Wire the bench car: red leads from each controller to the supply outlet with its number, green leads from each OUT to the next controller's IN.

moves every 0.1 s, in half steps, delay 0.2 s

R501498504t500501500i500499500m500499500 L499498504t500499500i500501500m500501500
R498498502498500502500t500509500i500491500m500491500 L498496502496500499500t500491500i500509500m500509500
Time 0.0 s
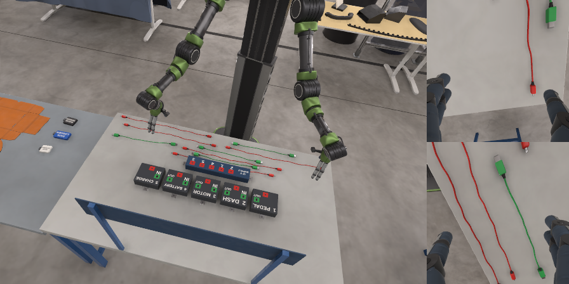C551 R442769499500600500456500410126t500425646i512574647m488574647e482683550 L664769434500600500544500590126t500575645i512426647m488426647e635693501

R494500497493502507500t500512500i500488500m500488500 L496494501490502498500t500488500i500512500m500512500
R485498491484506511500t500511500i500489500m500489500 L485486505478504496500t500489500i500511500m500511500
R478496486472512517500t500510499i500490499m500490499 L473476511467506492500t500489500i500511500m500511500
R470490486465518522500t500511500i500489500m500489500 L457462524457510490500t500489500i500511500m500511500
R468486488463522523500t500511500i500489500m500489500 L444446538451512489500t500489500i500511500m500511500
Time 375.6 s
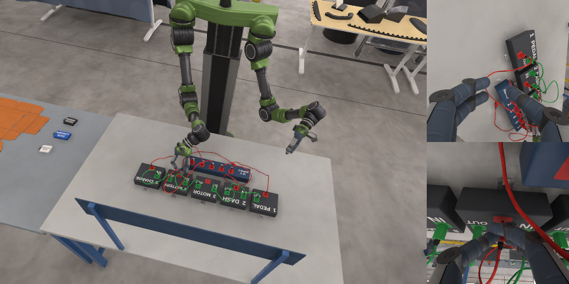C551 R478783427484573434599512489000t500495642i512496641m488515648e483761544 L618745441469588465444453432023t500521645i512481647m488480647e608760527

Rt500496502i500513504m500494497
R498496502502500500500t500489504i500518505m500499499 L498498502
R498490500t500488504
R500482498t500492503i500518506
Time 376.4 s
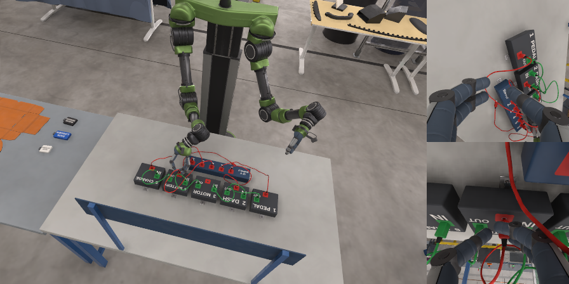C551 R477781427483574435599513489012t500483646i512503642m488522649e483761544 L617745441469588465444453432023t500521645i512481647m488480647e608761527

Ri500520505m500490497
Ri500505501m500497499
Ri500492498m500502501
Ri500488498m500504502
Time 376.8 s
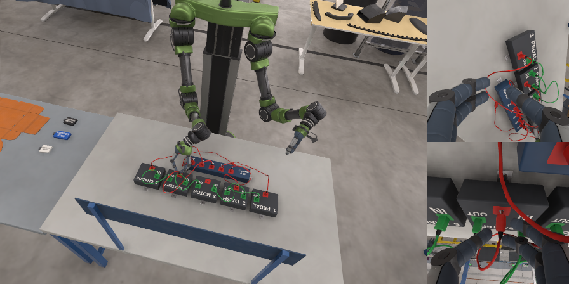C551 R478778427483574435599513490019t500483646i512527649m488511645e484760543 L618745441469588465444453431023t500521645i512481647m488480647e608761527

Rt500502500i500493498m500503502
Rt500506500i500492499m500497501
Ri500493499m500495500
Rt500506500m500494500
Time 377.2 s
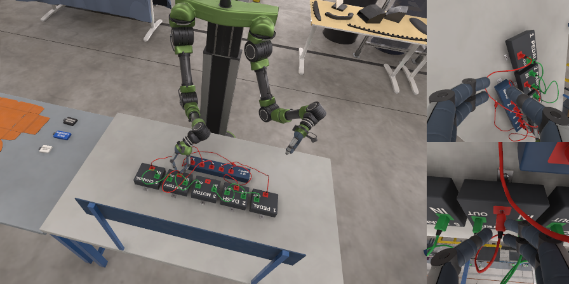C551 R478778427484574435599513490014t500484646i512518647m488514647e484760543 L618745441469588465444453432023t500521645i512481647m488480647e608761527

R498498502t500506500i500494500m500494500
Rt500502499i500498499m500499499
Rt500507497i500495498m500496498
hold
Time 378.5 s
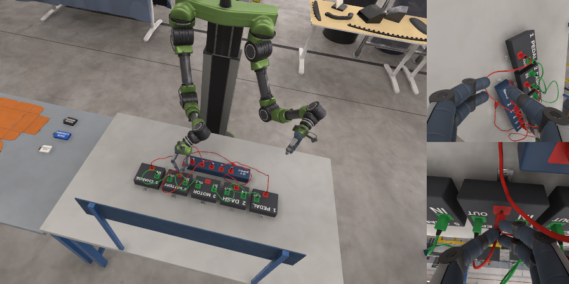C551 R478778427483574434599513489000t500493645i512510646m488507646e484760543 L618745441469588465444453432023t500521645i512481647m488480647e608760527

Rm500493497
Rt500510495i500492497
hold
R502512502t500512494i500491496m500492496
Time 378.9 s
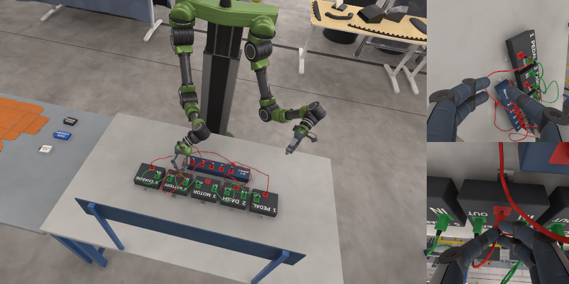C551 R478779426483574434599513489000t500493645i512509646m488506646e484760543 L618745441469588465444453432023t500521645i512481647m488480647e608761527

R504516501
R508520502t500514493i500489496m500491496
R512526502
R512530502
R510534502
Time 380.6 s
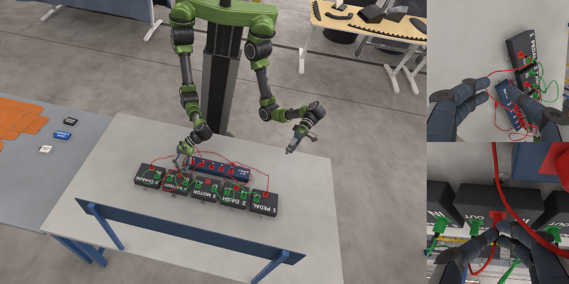C551 R480780428482572433598514488000t500491644i512506645m488505645e485761544 L618745442469588465444453432023t500521645i512481647m488480647e608760527

R499534496
R500534498
R503534496
hold
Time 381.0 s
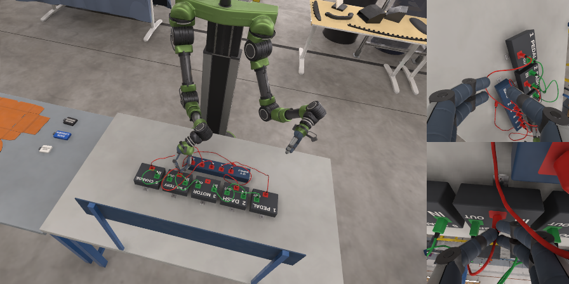C551 R480780428482572433598514488000t500491644i512506645m488505645e485761543 L618745442469588465444453432023t500521645i512481647m488480647e608760527

hold
R500514500t500513495i500494497m500494497
R499498504t500504498i500502499m500502499
R500490510502500498500t500493501i500510501m500512501 L494500497494498497500
R504486521498500500500t500489501i500513501m500514501 L489496502489494496500
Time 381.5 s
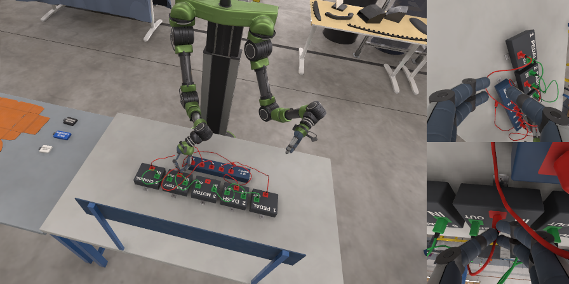C551 R480780428482572433598514489000t500491644i512506645m488505645e485761544 L618745442469588465444453432023t500521645i512481647m488480647e608760527

R509474538494502501500t500487502i500514502m500513502 L476490508475488491500
R509462557i500510501m500507501 L465486512465484489500
R503448568494502501500t500497500i500507501 L455486514458482488500
R492440572492504500500 L448488514454482487500
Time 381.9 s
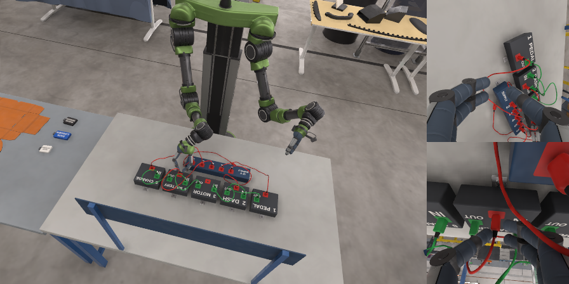C551 R481779429482573434598514489014t500484645i512515646m488515646e485762546 L617745441471588462445452432023t500521645i512481647m488480647e607762529

R468428569486506497500 L444494516451484489500
R448416569481510494500t500501500i500499500 L442498517449486488500
R430408568477512493500i500498500 L437502520449488490500
R418404568475516493500i500496500 L435504522447488490500
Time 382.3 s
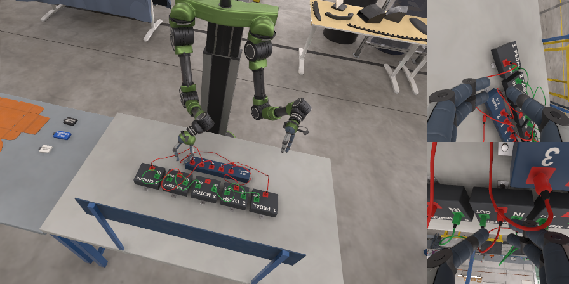C551 R480770439481570431598513486026t500479645i512524647m488519647e484766552 L610743442482577439447440440023t500521645i512481647m488480647e597770540

R412408556475516493500 L430510523449486490500
R408416545474518495500 L426516522449486490500
R403428528474518495500 L423522520449482490500
R399438515474518497500 L419526519451480491500
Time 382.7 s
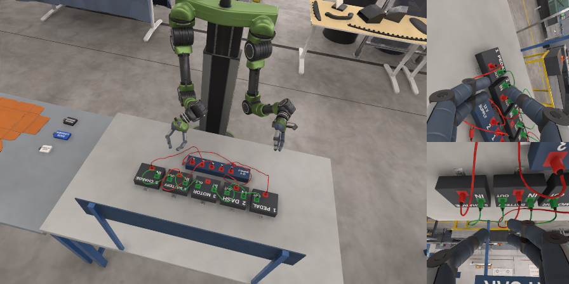C551 R471758448479563425598508480024t500479646i512521647m488519647e480769558 L602743444489561422447430453023t500521645i512481647m488480647e585776558

R399444505474516497500 L417534519455474491500
R398446501476516499500 L417542521460468488500
R400448501476516499500 L419550519470462486500
R402450499478516500500 L421552519481458482500
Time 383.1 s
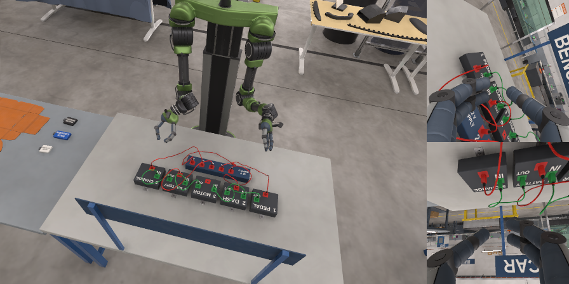C551 R454745452473552419595502469023t500479646i512520647m488519647e476770559 L588746446501536407447421469023t500521645i512481647m488480647e576777579

R414456502480514500500 L434550516493460482500
R427462500484512501500 L447546512503466482500
R439468500485512501500 L459536510509472483500
R445470502487510502500 L464534507515476485500
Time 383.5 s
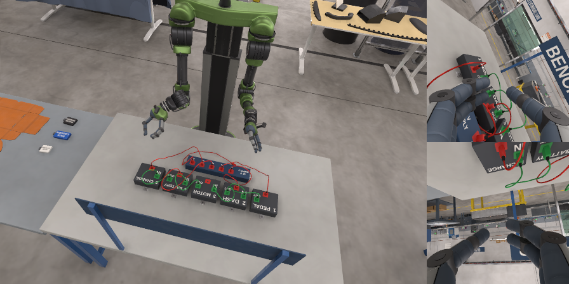C551 R439738451466542416592497462023t500479646i512520647m488519647e472769557 L576753448522522405446421469023t500521645i512481647m488480647e580775590

R451474501489508502500 L462534509522476480500
R457478502492508500500 L456538508529476477500
R471484503 L454538507534478472500
L454538507538480471500
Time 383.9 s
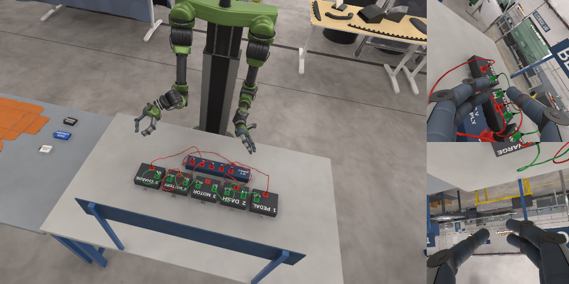C551 R431733451462536415590495458023t500479646i512520647m488519647e469769556 L571758449536524410446427459023t500521645i512481647m488480647e583776588

L458536506543486470500
L460530507545490470500
L464528505545494470500
L468526506545498470500
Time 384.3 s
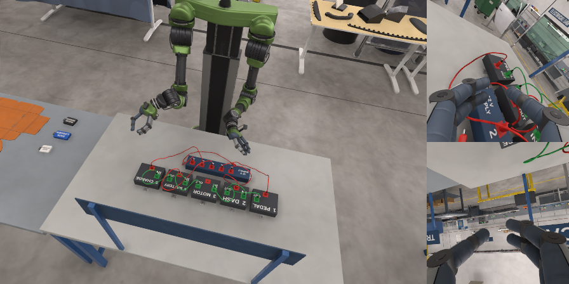C551 R426731451460534415589494455023t500479646i512520647m488519647e468768555 L564765450551534421442446439023t500521645i512481647m488480647e583777580

L473524505545502470500
L475522503546506472500
L477520504546508472500
L479520504544512472500
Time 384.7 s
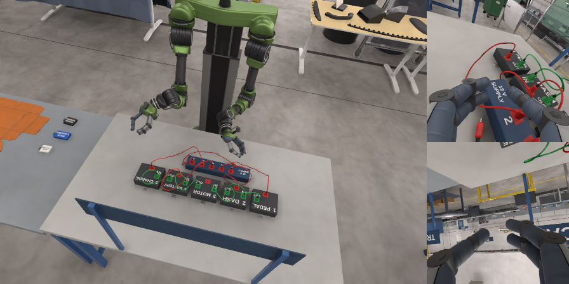C551 R426731451460534415589494455023t500479646i512520647m488519647e468768555 L559769451559543432437471428023t500521645i512481647m488480647e579777573

L479520504544516472500
L481520504542520473500
L483518505542522473500
L485520505539524475500
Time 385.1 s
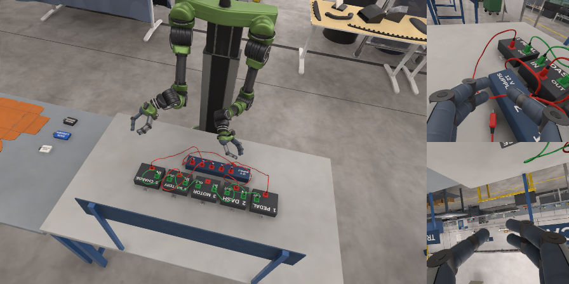C551 R426731451460534415589494455023t500479646i512520647m488519647e468768555 L556773451563549440431499427023t500521645i512481647m488480647e575777567

L487526506535522478500
L489534504530520483500
L493536503
L495532503511508494500
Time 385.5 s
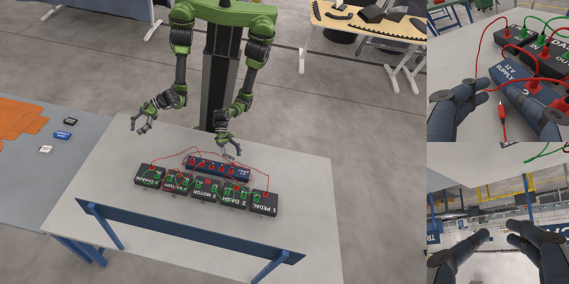C551 R426731451460534415589494455023t500479646i512520647m488519647e468768555 L553776452563552443426520436023t500521645i512481647m488480647e573777563

L500522502
hold
hold
hold
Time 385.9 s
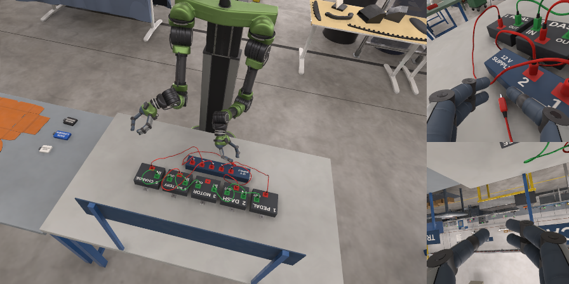C551 R426731451460534415589494455023t500479646i512520647m488519647e468768555 L552782452562554444423532445023t500521645i512481647m488480647e573777562

hold
hold
hold
R502498500
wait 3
L502518502501500504500
L501536504505498507500
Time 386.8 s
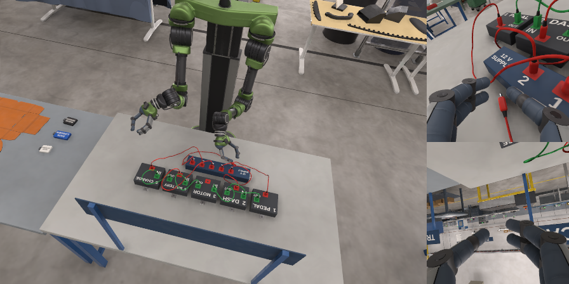C551 R426731451460534415589494455023t500479646i512520647m488519647e468768555 L552782452562554444423532445023t500521645i512481647m488480647e573777563

L501552506506498509500
L501558506506498509500
L501556506504498509500
L501548504t500496500i500504500m500505500
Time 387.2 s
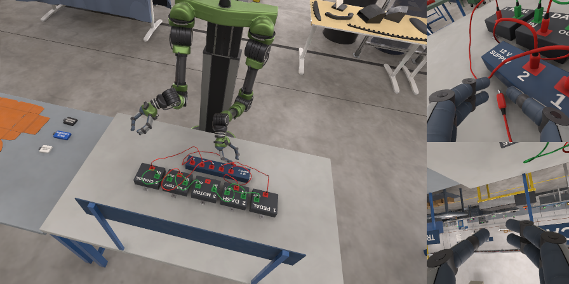C551 R426731451460534415589494455023t500479646i512520647m488519647e468768555 L552786452561557445422531445023t500521645i512481647m488480647e573777563

L499534504t500495500i500505500m500506500
L500522502t500495500i500505500m500506499
L500512502500500500500t500495500i500505500m500506499
Lt500495500i500505500m500506500
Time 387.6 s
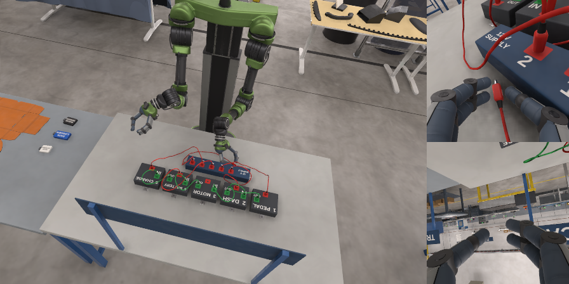C551 R426731451460534415589494455023t500479646i512520647m488519647e468768555 L552794453560560447422529445018t500518645i512483647m488483647e575777565

Lt500495500i500505500m500505500
Lt500501500i500505500m500500499
R502500502 Lt500501500i500505500m500500499
Li500505500
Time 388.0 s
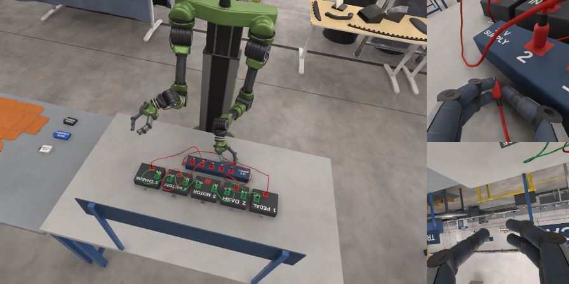C551 R426731451460534415589494455023t500479646i512520647m488519647e468768555 L552796453560560447422529445008t500513646i512489647m488487647e575777565

Lt500495498i500503498m500504499
R502498502 Lt500485494i500509495m500512496
Lt500476487i500515491m500520491
Lt500476486i500516491m500523489
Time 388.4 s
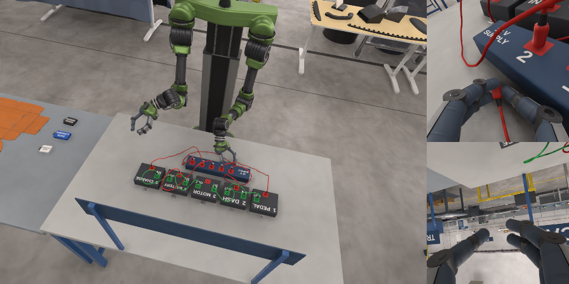C551 R426731451460534415589494455023t500479646i512520647m488519647e468768555 L552796453560560447422529445006t500513645i512494647m488486647e575777565

Lt500479488i500512494m500524489
L502500502t500481490m500525488
Lm500526488
L502494502498500502500
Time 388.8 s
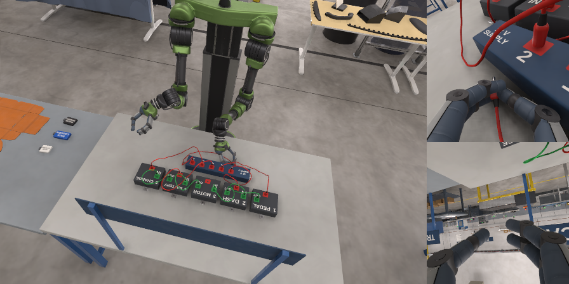C551 R426731451460534415589494455023t500479646i512520647m488519647e468768555 L552796453560560447422529445000t500507643i512502642m488486647e575777565

L502484502495500503500
L502470502493500505500t500484492i500507496m500524489
L502456502491500506500t500489496i500503499m500520492
L502446502488500508500t500495499i500498501m500515494
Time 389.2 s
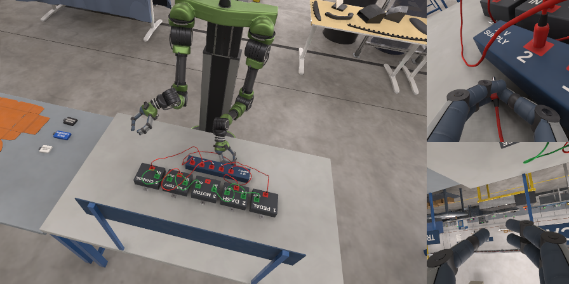C551 R426731451460534415589494455023t500479646i512520647m488519647e468768555 L552795453559560446422528445000t500507643i512502642m488486647e575777566

L502442502486500508500
L502440502486500508500t500493497
L502440502486500508500t500492496i500501499
L501442504486500508500
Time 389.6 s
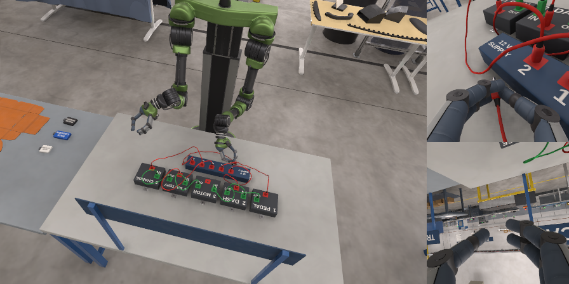C551 R426731451460534415589494455023t500479646i512520647m488519647e468768555 L552789453557559444421523444000t500509644i512501643m488486647e575777566

L499442504486500508500
L499442504486498508500
L497442504486496510500
L491446502485490515500
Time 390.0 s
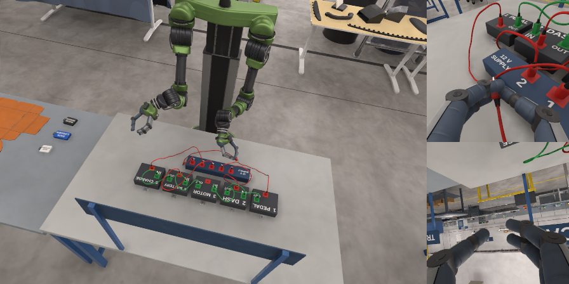C551 R426731451460534415589494455023t500479646i512520647m488519647e468768555 L552780453555557439420515442000t500509644i512501643m488486647e576777567

L484448501486484522500
L475452501484478528500
L471454501486472532500
L469456502485470536500
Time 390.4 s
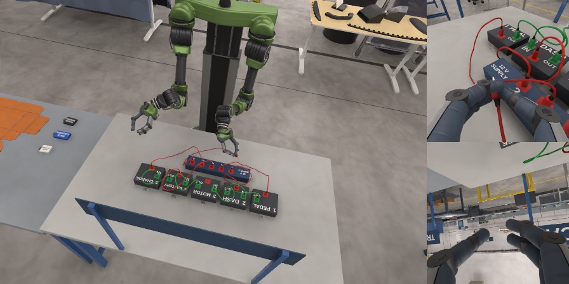C551 R426731451460534415589494455023t500479646i512520647m488519647e468768555 L552772453553556437421507439000t500509644i512501643m488486647e575777566

L469456502485470538500
L471456503485472538500
L471454501484472540500t500493498i500501500m500516494
L472454499484472540500
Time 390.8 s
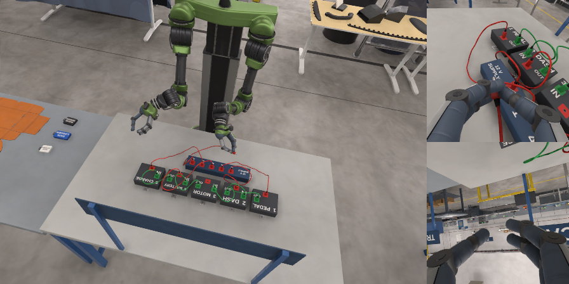C551 R426731451460534415589494455023t500479646i512520647m488519647e468768555 L547765453552561440432487428000t500509644i512501643m488486647e571777561

L470452496484472542500
L469452494486474542500
L469450492485474544500
L470446488483474544500
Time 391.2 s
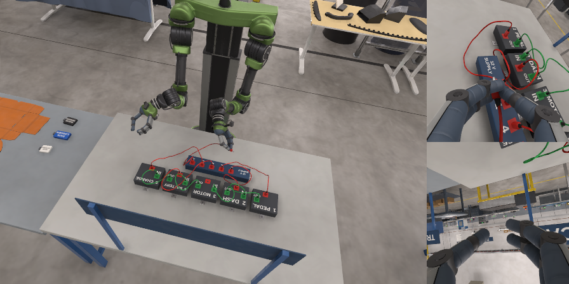C551 R426731451460534415589494455023t500479646i512520647m488519647e468768555 L542758453547567442448468421000t500510645i512501643m488487647e567775556

L472442484483474544500
L475440481483474544500
L478438479483474546500
L480440478483474546500
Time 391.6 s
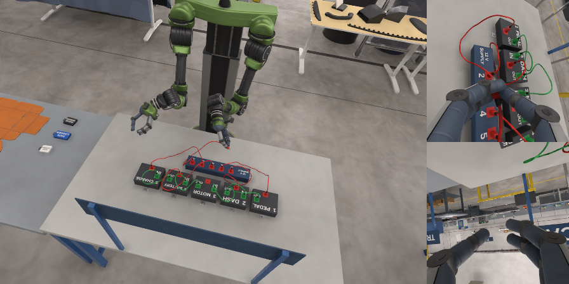C551 R426731451460534415589494455023t500479646i512520647m488519647e468768555 L537751451539572443469452418000t500510645i512501643m488487647e562773550

L480444478483474544500
L482456476488474540500
L482468476490476539500
L483480474493476537500
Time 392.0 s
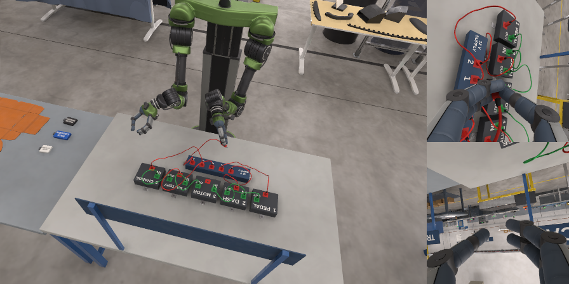C551 R426731451460534415589494455023t500479646i512520647m488519647e468768555 L533742447529575441493440420000t500510645i512501643m488487647e556770544

L485486475493476535500
L485488475495474536500
L487488473495474536500
L487488473495474536500
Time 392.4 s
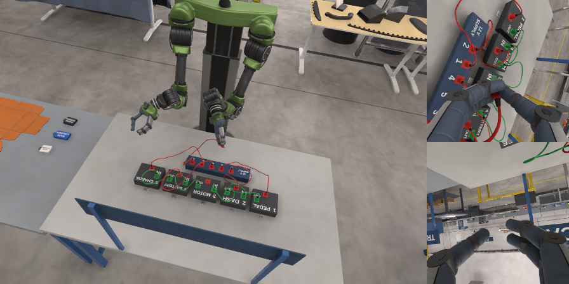C551 R426731451460534415589494455023t500479646i512520647m488519647e468768555 L530738443522578441515437424000t500510645i512501643m488487647e552767538

L487488473495474536500
L487488473495474536500
L487488473493474535500
L489490473494474533500
